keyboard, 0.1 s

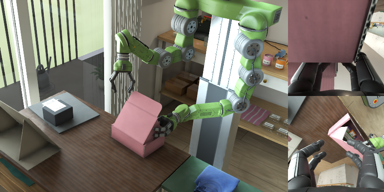R -68 847 1477, -1 94 -34, 99 5 12, 55, tips 18 -36 146, 18 35 146, -18 35 147, -18 -35 147. L 97 972 1308, -65 -5 -76, 76 2 -65, 0, tips 18 7 145, 18 -5 145, -18 -5 146, -18 7 146. Base. Camera 1968, 3 51 86, 100 -5 0

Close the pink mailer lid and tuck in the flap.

R> d14 r2 s16 i1 q6 j2 x1
